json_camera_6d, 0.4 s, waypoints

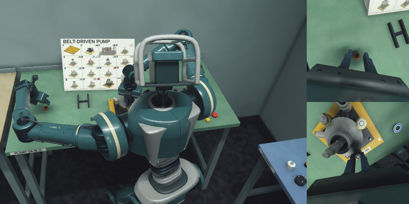R -123 14 1414, -7 73 68, 97 21 -12, 16. L -586 -2 1451, 9 31 95, 95 25 -17, 34. Base. Camera 1082, 7 -73 -68
{"right": {"position": [-0.123, 0.014, 1.414], "rotation": [0.233, -0.648, 0.726, 0.970, 0.211, -0.123], "gripper": 0.016}, "left": {"position": [-0.586, -0.002, 1.451], "rotation": [0.291, -0.916, 0.276, 0.953, 0.252, -0.170], "gripper": 0.034}, "base": [0.000, 0.000, 0.000]}

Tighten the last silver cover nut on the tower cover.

{"right": {"position": [-0.123, 0.015, 1.413], "rotation": [0.530, -0.545, 0.650, 0.845, 0.407, -0.347], "gripper": 0.008}, "left": {"position": [-0.586, -0.002, 1.451], "rotation": [0.291, -0.916, 0.274, 0.953, 0.252, -0.168], "gripper": 0.034}, "base": [0.000, 0.000, 0.000]}
